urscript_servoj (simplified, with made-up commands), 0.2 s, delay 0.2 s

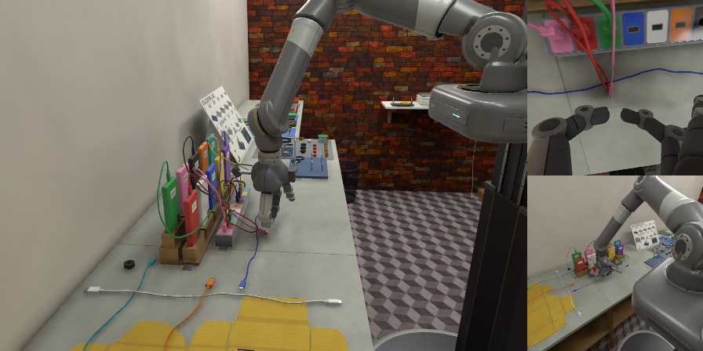R joints 35 66 38 106 120 -47 -11, 558 -48 843, -2 -7 -100, -27 -96 7, 16, tips 0 -21 158, 30 125 157, 0 18 160, -30 123 159. Torso joints 910. Base. Camera 583 951 1338, 0 -94 -34, -100 1 -1
servoj([0.6082, 1.1465, 0.6612, 1.8433, 2.0867, -0.8148, -0.1978])
rq_move(229)
set_thumb([0.000, -0.021, 0.158])
set_index([0.030, 0.125, 0.157])
set_middle([0.000, 0.018, 0.160])
set_ring([-0.030, 0.123, 0.159])
set_torso([0.910])
set_base([0.000, 0.000, 0.0000])

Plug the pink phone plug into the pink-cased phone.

servoj([0.5760, 1.2270, 0.6477, 1.7355, 2.0886, -0.8270, -0.2385])
rq_move(227)
set_middle([0.000, 0.019, 0.160])
set_ring([-0.030, 0.125, 0.157])
set_base([0.000, 0.000, 0.0003])
